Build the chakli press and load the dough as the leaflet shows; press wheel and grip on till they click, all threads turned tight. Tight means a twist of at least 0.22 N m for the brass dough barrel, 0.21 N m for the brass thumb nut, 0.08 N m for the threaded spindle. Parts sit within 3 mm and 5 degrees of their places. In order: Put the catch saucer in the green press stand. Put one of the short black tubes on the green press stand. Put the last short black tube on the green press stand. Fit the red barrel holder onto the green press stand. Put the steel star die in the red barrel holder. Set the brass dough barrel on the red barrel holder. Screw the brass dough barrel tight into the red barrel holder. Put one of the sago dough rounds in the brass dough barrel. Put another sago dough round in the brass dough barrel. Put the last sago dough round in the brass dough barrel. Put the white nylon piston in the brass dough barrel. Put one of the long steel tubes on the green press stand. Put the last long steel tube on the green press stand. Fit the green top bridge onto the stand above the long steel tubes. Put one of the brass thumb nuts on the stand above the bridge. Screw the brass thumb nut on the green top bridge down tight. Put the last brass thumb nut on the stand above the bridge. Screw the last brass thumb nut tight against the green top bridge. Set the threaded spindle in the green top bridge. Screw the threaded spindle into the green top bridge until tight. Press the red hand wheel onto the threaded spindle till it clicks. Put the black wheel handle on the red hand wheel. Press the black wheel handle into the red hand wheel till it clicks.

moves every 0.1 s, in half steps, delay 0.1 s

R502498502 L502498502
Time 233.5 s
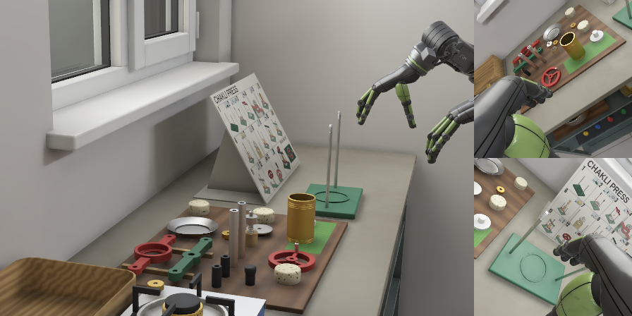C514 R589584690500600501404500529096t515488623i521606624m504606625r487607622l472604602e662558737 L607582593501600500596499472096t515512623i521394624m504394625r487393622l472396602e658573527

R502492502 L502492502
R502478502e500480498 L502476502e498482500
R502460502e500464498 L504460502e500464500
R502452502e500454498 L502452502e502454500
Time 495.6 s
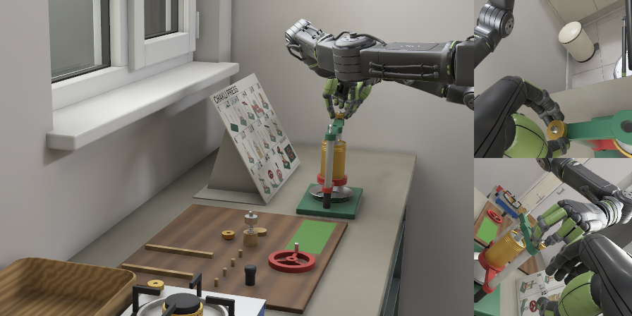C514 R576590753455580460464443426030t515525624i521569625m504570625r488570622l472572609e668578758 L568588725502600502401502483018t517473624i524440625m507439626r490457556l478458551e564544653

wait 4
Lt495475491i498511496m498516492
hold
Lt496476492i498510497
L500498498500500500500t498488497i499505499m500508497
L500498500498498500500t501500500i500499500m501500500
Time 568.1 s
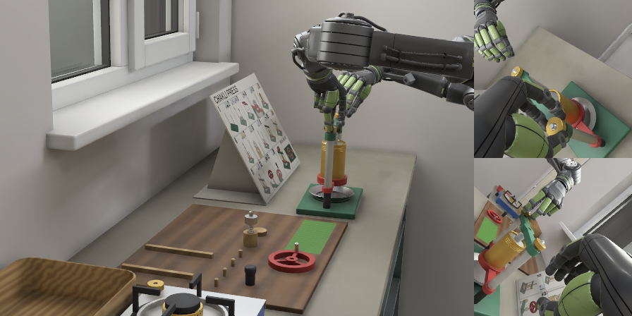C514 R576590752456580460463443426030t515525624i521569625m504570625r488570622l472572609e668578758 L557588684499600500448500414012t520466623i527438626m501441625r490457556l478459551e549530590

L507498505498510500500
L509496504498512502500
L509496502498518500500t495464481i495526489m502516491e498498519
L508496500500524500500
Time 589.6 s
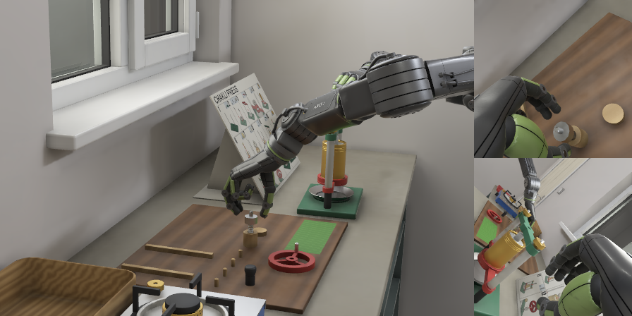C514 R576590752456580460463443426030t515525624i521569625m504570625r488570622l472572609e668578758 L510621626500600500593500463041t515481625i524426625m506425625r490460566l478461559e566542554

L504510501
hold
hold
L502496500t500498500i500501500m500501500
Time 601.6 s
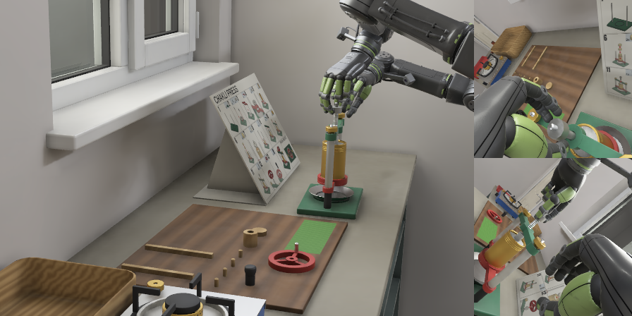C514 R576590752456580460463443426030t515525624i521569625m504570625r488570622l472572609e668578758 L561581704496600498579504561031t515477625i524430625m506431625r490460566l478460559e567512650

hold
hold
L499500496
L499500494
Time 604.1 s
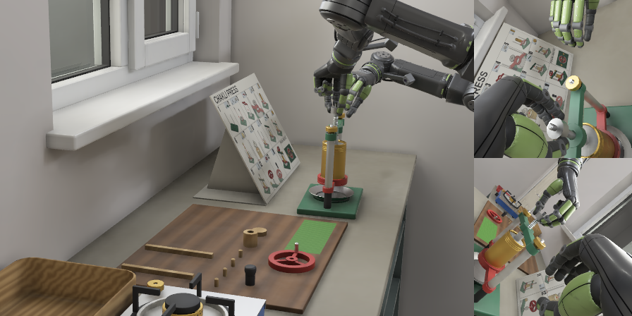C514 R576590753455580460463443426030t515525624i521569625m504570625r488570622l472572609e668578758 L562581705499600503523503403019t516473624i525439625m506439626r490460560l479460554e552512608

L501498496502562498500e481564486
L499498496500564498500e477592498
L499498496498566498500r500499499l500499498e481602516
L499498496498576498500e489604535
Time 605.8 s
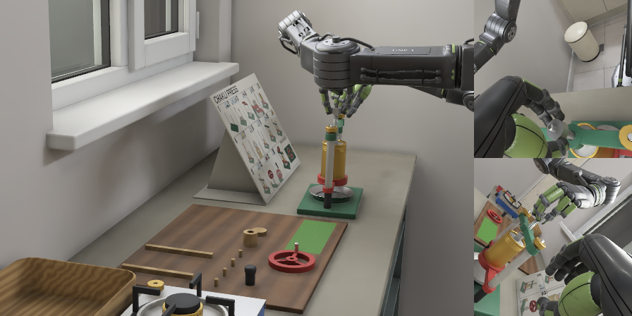C514 R576590753455580460463443426030t515525624i521569625m504570625r488570622l472572609e668578758 L562581705504600502404504471019t515474624i525439625m506440626r490458556l478458551e551543629

hold
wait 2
L499498496498498500500t500489497i498505498m500507497r500499500
L499498496498488498500t500496499i499502499m500502499
L497498496498448498500t500501500i500499500m500499500r500501500
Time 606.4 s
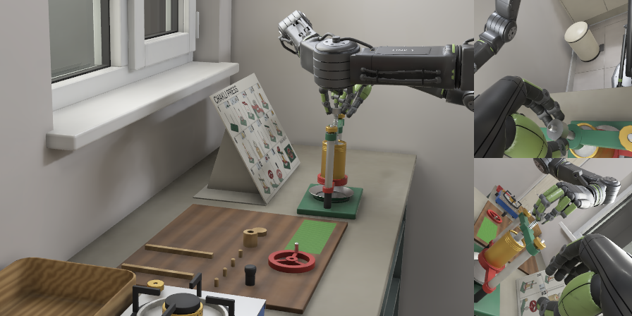C514 R576590753455580460463443426030t515525624i521569625m504570625r488570622l472572609e668578758 L562581705504600501405504470020t515474624i524439625m506440626r490457556l478458551e551543629

L497498496500408500500t500503500i501497500m500497500r500501500
L497498495502396500500t500504500i500496500m500496500e483490404
L499498496502402500500e488466421
L500496498502408500500t501500500
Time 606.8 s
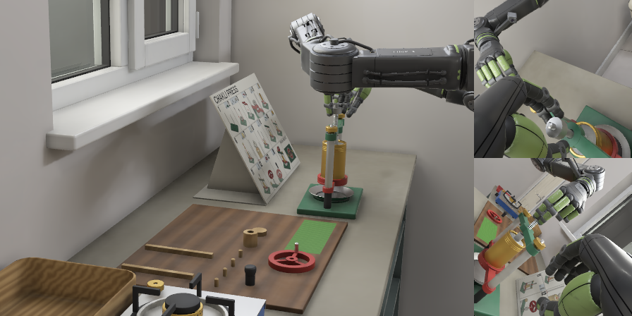C514 R576590752455580460464443426030t515525624i521569625m504570625r488570622l472572609e668578758 L562582705503600502441503419028t515477624i525435625m506435626r490458556l478458551e547543614

L502496500502416500500t500499500
L502496500502422500500
L502498500502422500500t500499500i500501500e504458497
L502498500502422500500t500499500i500499500m500497500r500501502l500501502
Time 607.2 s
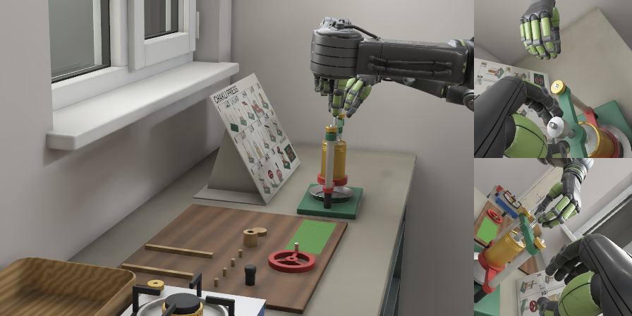C514 R576590753456580460463443426030t515525624i521569625m504570625r488570622l472572609e668578758 L561582705501600503498503400028t515477624i524434625m506434626r490458556l478458551e547535604

L502496500502424500500t500498500r500500503l500502504e506468527
L502498498500418500500r500501503l500501503
L502498498500406500500i499499500m500500499r500501506l501502503
L502496500500396500500t500499500l501502503
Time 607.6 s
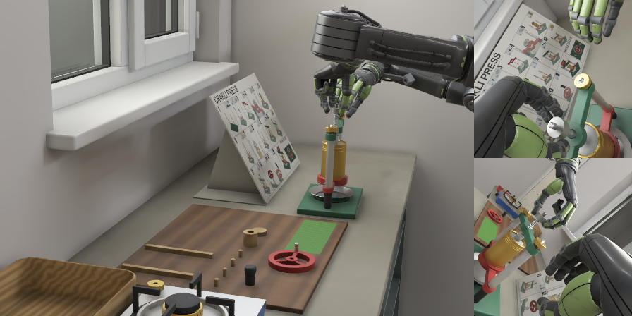C514 R576590752456580460463443426030t515525624i521569625m504570625r488570622l472572609e668579758 L561582705498600503555504417028t515475624i524433625m506432626r490459560l478460554e548528609

L502496500500388500500r500500504l501501503e521484604
L502498500500382500500r500500502
L502500500500382500500r500500502l500500502e545468609
L504500497498382500500t501498500e559444602
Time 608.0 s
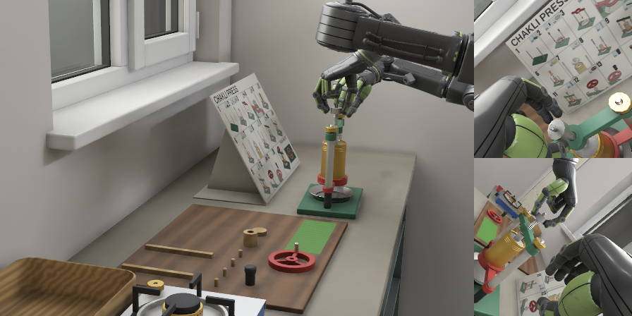C514 R576590753455580460464443426030t515525624i521569625m504570625r488570622l472572609e668578758 L561582705497600501599504485028t514476625i524432625m506432625r490460565l479461558e552526629

L503496495498382500500l500500501e572434596
L503496495500396500500e566452576
L502496498500440500500
L502498498500480498500t501498499
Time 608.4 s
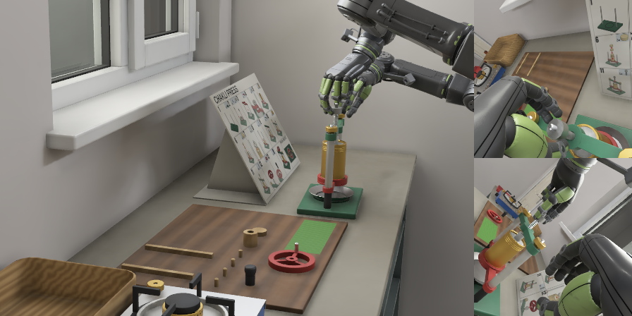C514 R576590753455580460464443427030t515525624i521569625m504570625r488570622l472572609e668579758 L562581705495600498581505559028t515475625i524432625m506432625r490460566l478461559e566514648

hold
L499498496
Lt500499500i500504500m500504500l501500501
L502498498500502500500t500500501
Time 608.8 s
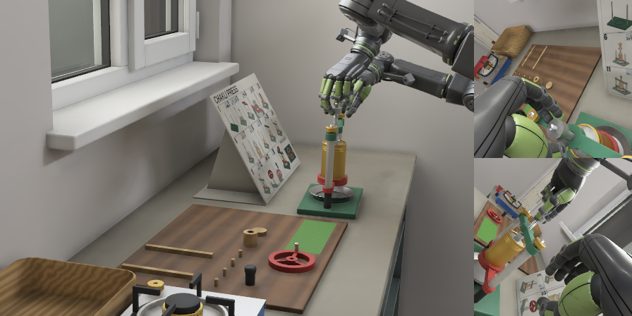C514 R576590752456580460464443426030t515525624i521569625m504570625r488570622l472572609e668579758 L561581704497600497579504561028t515475624i524433625m506432625r490460566l478461559e567514650

Li500504500m500504500
L499498496500504500500i500505500m500504500
L499498496500518500500t500500499m500504500
L499498496500558500500i500505500m500505500e485478464
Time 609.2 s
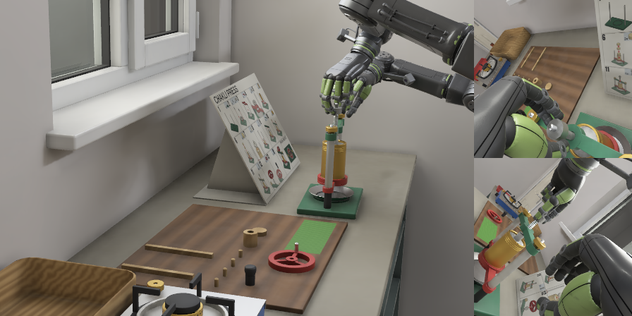C514 R576590753455580460463443427030t515525624i521569625m504570625r488570622l472572609e668579758 L561582704496600497583505556023t515476625i524438626m506438625r490460566l479461560e566513649

L500498498500598500500t500493499i500501500m500500499
L502498498500614500500t501487498i499503499m500502499r500500498l500499498
L502498498500616500500t501481496i499505498m500504498r500500497l501500497e456494405
L500498498500616500500i499507497m500506498l501500497e459500396
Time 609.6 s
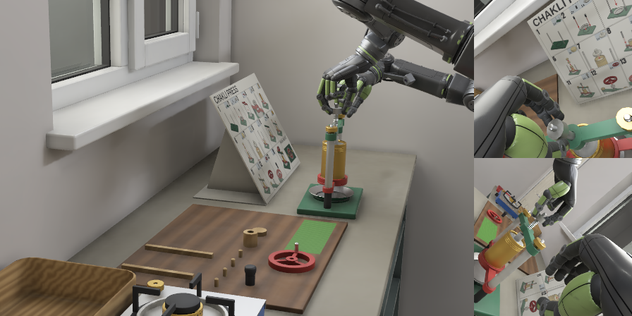C514 R576590753455580460464443426030t515525624i521569625m504570625r488570622l472572609e668578758 L561582705496600500600504492021t516474625i524438626m506438625r490460565l479461559e561509638

L500498498500614500500i499508497m500506497r500500497l501500497
L500498498500612498500t500485496r500500497e467524398
L500498498500606498500l500500498e481516414
L500498498502588500500r500500497l500500498e492506440
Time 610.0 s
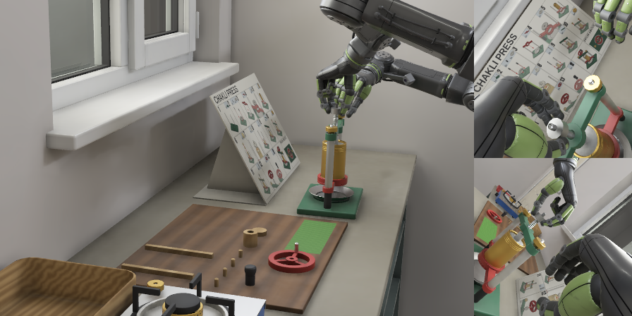C514 R576590753455580460463443426030t515525624i521569625m504570625r488570622l472572609e668578758 L562582705498600502560503420020t516473624i524438625m506438625r490460561l479461555e553511616

L500498498502570500500
L500498498500562500500i498509497r500499497l500499498
L500498498500562498500
L500498498502562498500e482562489
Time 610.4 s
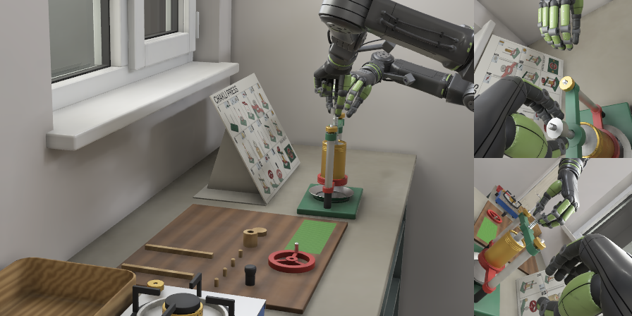C514 R576590753455580460463443426030t515525624i521569625m504570625r488570622l472572609e668578758 L562582705499600503510503401020t515472624i524438625m506438625r490460558l479460553e551514607

L500498498502562498500r500499499l500499499e478590500
L500498498500564500500e482594512
L500498498500574500500e489600535
Re498494498 L502498498498588502500r499499499l500499499e498598560
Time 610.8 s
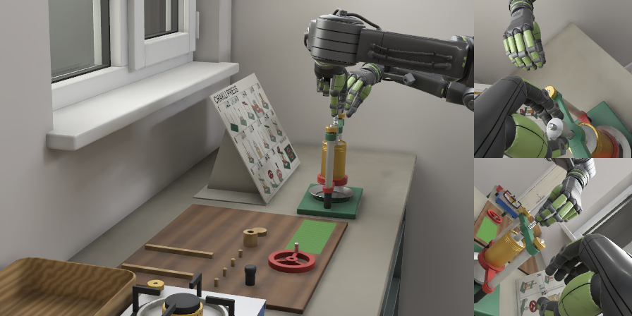C514 R576590753455580460463443426030t515525624i521569625m504570625r488570622l472572609e668578758 L562582705502600503463504407020t515472624i524438625m506438625r490459557l478459552e548530606

L501500496500602500500
L501500496500610500500
L502498498500598500500
L504498497500556500500
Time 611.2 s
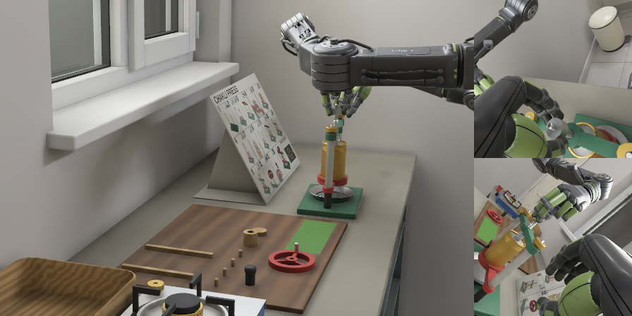C514 R576590753456580460463443426030t515525624i521569625m504570625r488570622l472572609e668578758 L562582705504600501410504457020t515472624i524438625m506438625r490458556l478458551e549544622

hold
L501498496
hold
Lt501492498i499505498m500504498r500499500
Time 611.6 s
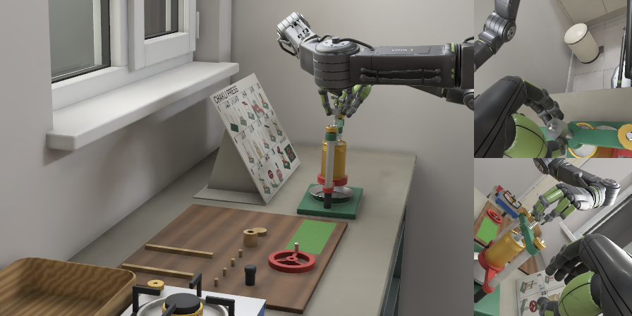C514 R576590753455580460464443426030t515525624i521569625m504570625r488570622l472572609e668578758 L562582705505600501404505471020t514472624i524438625m506438625r490458556l478458551e551544629

Lt500499500i500501500m500501500r500499500
L501498496500480500500t500502500i500498500m500498500r500501500
L499498496500434502500t500503500i500496500m500496500r500501500
L499498496500402502500t501504500i500495500m500495500e479496404
L499496496502398500500t501502500m500497500
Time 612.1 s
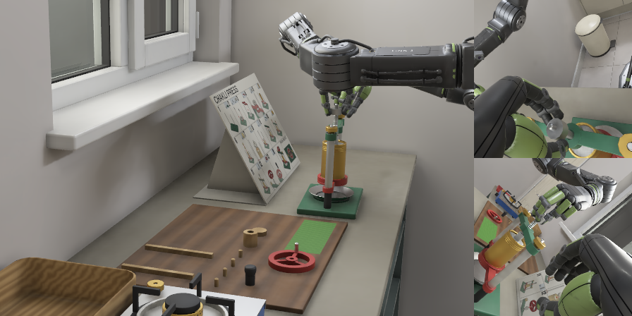C514 R576590753455580460463443427030t515525624i521569625m504570625r488570622l472572609e668578758 L562582705503600501418503443026t514475624i524435625m506435625r490458556l478458551e548544617

L500496498502402500500i500497500m500497500r500500502l500501501e491468424
L500496500502410500500t500499500r500500504l500501504
L502498500502418500500r500501503l500501503
L502500500502422500500t500499500r500501506l501501505
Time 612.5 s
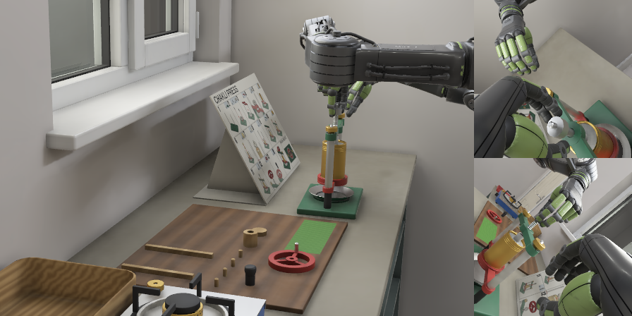C514 R576589752455580460464443426030t515525624i521569625m504570625r488570622l472572609e668578758 L561582705501600503467503406030t515477624i524431625m506432625r490459558l478459552e547538607

L502496500502420500500e501482496
L502496498502418500500r500500504l500500503
L502498498500414500500r500500502l500500502
L500496500500406500500r500500502
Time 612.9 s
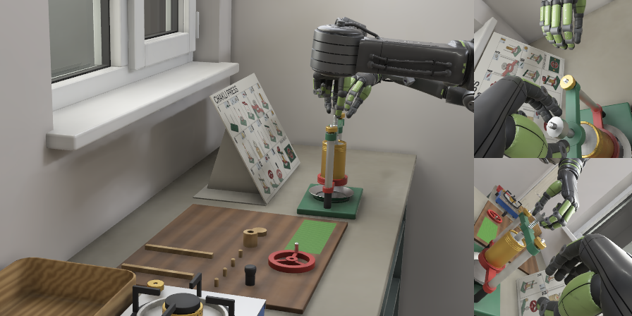C514 R576590752456580460463443427030t515525624i521569625m504570625r488570622l472572609e668579758 L562582705499600503525503403030t515476624i524431625m506431625r490460564l478460557e547534605

L500498500502398500500
L502498500502390500500l501500501
L502498500500384500500
L504498499498382500500l500501501e539462614
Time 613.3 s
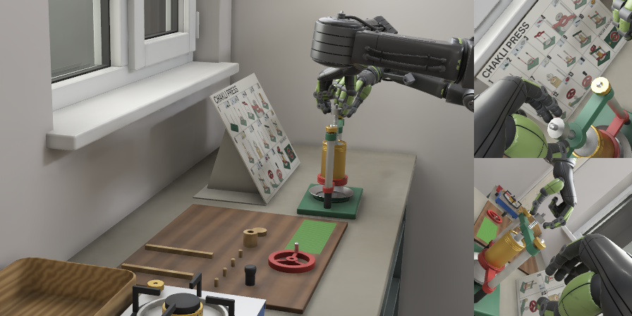C514 R576590753456580460463443426030t515525624i521569625m504570625r488570622l472572609e668579758 L561582705497600503584504446030t515476624i524431625m506431625r490460566l478460559e549532620

L504500497498382500500l500501501e556422607
L501498496498382500500e571410598
L501498496500386500500e575430587
L502494498500422500500
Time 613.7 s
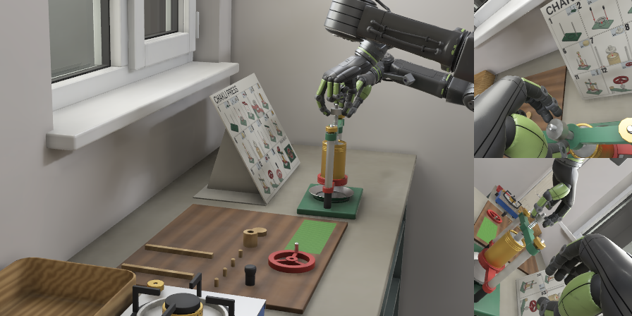C514 R576590753456580460463443426030t515525624i521569625m504570625r488570622l472572609e668578758 L561583704496600499596504529030t515476624i524431625m506431625r490460566l479461560e560519643

L501494496500468500500e519492523
hold
L499498496
Lt500499500i500503500m500503501
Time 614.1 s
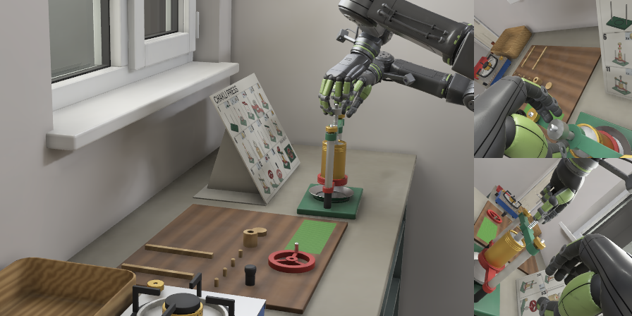C514 R576590753456580460463443426030t515525624i521569625m504570625r488570622l472572609e668578758 L561582704496600497579505561030t515476625i524431625m506431625r490460566l479461560e566514650

Li500505500m500504501
L502498498500502500500i500505500m500505500
Li500505500m500506500
L500498498500502500500i500505500m500506500
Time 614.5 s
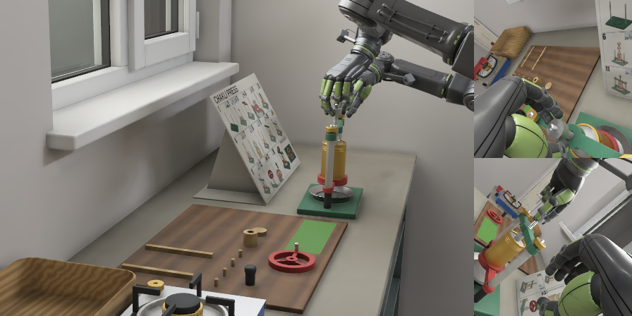C514 R576590753455580460464443426030t515525624i521569625m504570625r488570622l472572609e668578758 L562582704496600497580505560026t515476625i524435625m506435626r490460566l479461560e566514650

L500498498500504500500i500505500m500505500
L502498498502506500500t500498500i500501500m500501500
L502500498502540500500t501489498i499503499m500504498r500500499l500500499
L500500500500586500500t502480495i498508497m499508496r500500497l501500497
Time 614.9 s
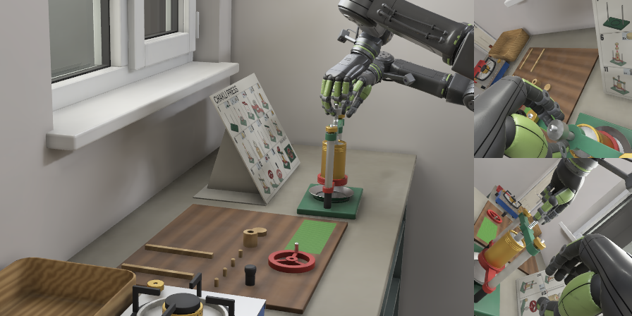C514 R576590753455580460464443426030t515525624i521569625m504570625r488570622l472572609e668578758 L561582704496600498583504555022t515476625i524438626m506439626r490460566l479461560e565513648

L500498500500610500500t503473491i498513495m499513494e467476425
L500498498500616502500r500500497l501499497
L500498498500616502500t502474491i498514495m500514494r500500497l501499497e459496400
L500498498500614500500
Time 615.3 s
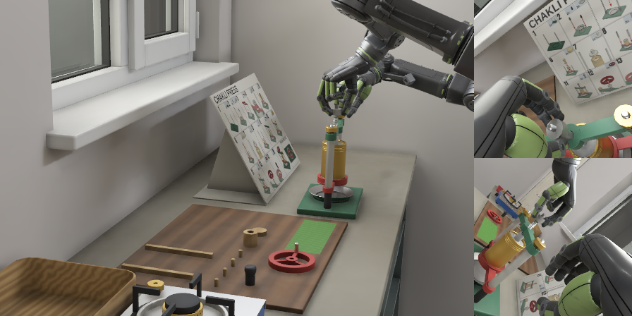C514 R576590753455580460464443426030t515525624i521569625m504570625r488570622l472572609e668579758 L561582705496600501599504488019t515473624i524439625m505440625r490460563l479461557e559510635

L500498498500596500500r500500497l500500498e470514410
L500498498500574500500
L500498498500560500500r500499497l500500498
L500498498500556500500
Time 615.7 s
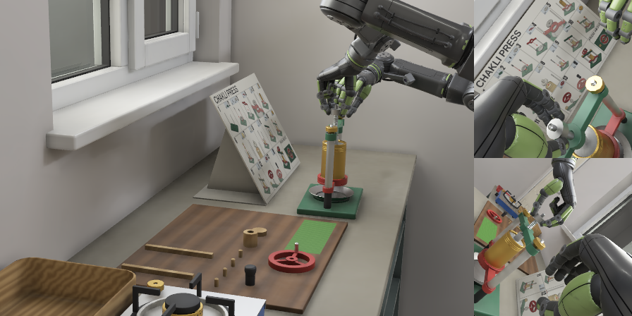C514 R576590753455580460463443426030t515525624i521569625m504570625r488570622l472572609e668578758 L562582705497600503567504426019t516473624i525439625m506440626r490460560l479460554e553512616

L500498498500556500500e492512463
L500498498502556500500r500499498l500499499
L500498498500558500500
L500498498500558500500
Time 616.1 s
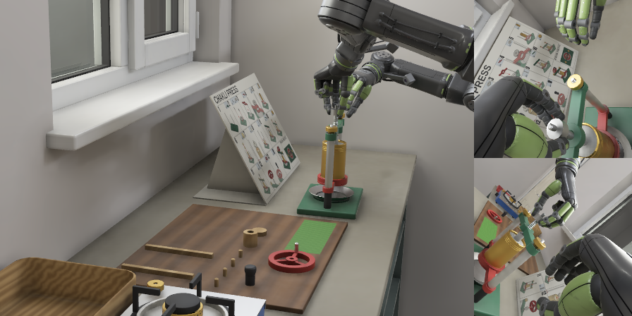C514 R576590753455580460463443426030t515525624i521569625m504570625r488570622l472572609e668578758 L562582705499600504530504405018t516473624i525439625m506440626r490459557l479460552e551515607

L500498498500558500500r499499499l500499499
L500498498500558500500
L502498498500558500500
L502498498500558500500
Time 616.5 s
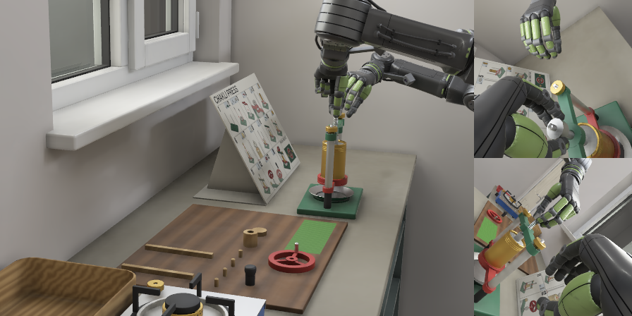C514 R576590753455580460463443426030t515525624i521569625m504570625r488570622l472572609e668578758 L562582705501600505482505402018t516473624i525439625m506440626r490458556l478458551e549524605

L500498498498558500500
L502498498498558498500e497534535
L502498498500558498500
L502498498500560500500
